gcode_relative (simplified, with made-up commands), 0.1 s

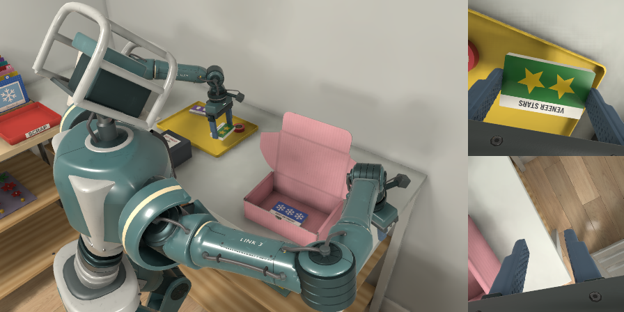R 514 -362 141, 33 -1 -94, 1 -100 1, 40. L 510 326 74, 4 -10 -99, -91 -42 0, 89. Base. Camera -138 -747 882, 44 67 -60, 83 -56 -2

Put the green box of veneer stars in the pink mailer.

T2 G91 G1 X-7.0 Y-12.5 Z14.5 A0.0 B-0.1 C1.0 S85.5
